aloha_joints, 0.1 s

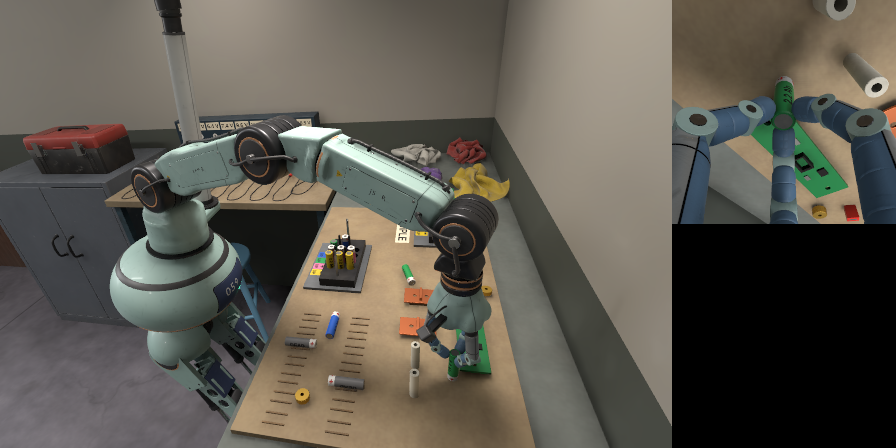R joints 21 59 43 3 71 -138, 633 -247 928, 1 0 -100, -43 90 0, 14, tips 0 -16 146, 13 8 146, -13 7 146. Torso joints 288. Base. Camera 570 -714 1455, -22 84 -50, 97 20 -9
[0.369, 1.036, 0.743, 0.052, 1.239, -2.401, 0.10, 0.000, -0.016, 0.146, 0.013, 0.008, 0.146, -0.013, 0.007, 0.146, 0.288, 0.000, 0.000, 0.000]

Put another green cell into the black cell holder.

[0.367, 1.026, 0.756, 0.052, 1.236, -2.399, 0.00, 0.000, -0.010, 0.143, 0.006, 0.003, 0.142, -0.007, 0.004, 0.143, 0.288, 0.000, 0.000, 0.000]
